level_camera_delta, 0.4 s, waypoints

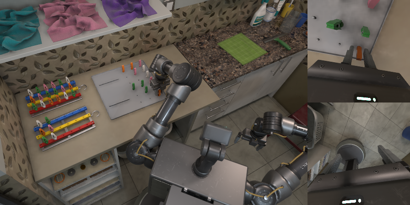R 571 1095 518, 0 100 0, 94 0 -34, 110. L 92 1084 852, 0 100 0, 89 0 46, 30. Base. Camera 1977, 4 81 58, 100 -6 0

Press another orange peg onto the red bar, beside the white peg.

R500500500 L500500500500500500473 B500500500
